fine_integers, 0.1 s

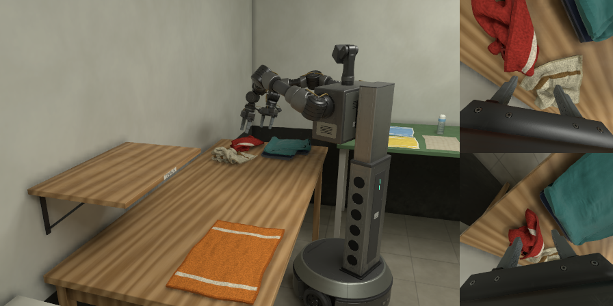R 661 -58 128, -3 38 -92, -100 -9 -1, 60. L 646 157 148, 12 24 -96, -90 43 -1, 73. Base. Camera -1031 1847 765, 70 -65 -31, -69 -73 -2
66105,-5791,12800,-21045,19123,4136,6004,64574,15738,14849,-15500,24534,2020,7340,0,0,0

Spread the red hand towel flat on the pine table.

66273,-5707,11967,-20379,19520,4218,6004,65961,15698,14011,-13526,25090,1880,7740,-15,0,-1
